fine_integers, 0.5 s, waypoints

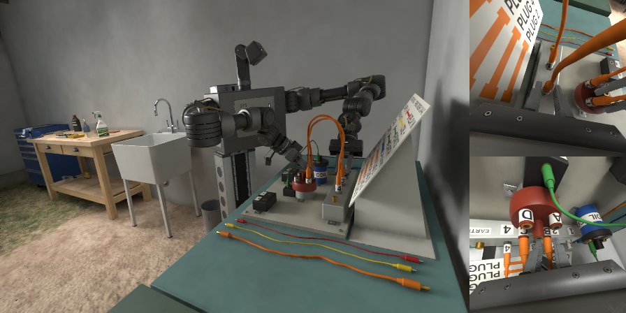R 442 23 923, 35 62 -70, -87 49 0, 22. L 539 87 921, 36 -61 -70, -86 -51 0, 24. Base. Camera 1104 -624 1237, -86 44 -26, 47 88 -9
44245,2300,92298,-12155,20825,5000,2249,53911,8662,92148,22471,-12862,9366,2374,0,0,0

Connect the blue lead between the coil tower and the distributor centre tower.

43403,935,94600,-12198,20856,4968,2167,52876,10298,94511,22529,-12922,9353,2275,-2,0,0
